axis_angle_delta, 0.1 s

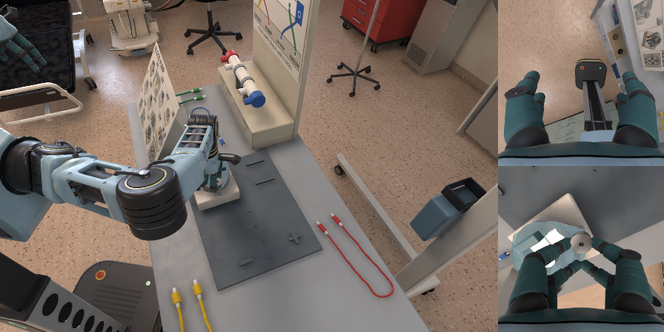R 272 -476 122, 0 1 -100, -100 -3 0, 22, tips 18 -19 131, 19 20 131, -19 6 127, -19 -6 127. L 446 138 356, 0 0 -100, 0 -100 0, 112, tips 19 66 131, 19 -66 131, -19 -66 131, -19 66 131. Base. Camera -233 -677 848, 62 10 -78, 16 -99 0

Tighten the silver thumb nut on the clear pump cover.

right position: 1.2 -0.4 0.0; rotation: 0.00 0.01 -1.00 40.5; gripper: 0.7; thumb: 0.0 1.5 -0.6; index: 0.0 -2.2 -0.9; middle: 0.0 -0.6 -0.3; ring: 0.0 0.6 -0.3
left position: 0.0 0.0 0.0; rotation: -0.67 -0.74 0.05 0.1
base: 0.0 0.0 0.0
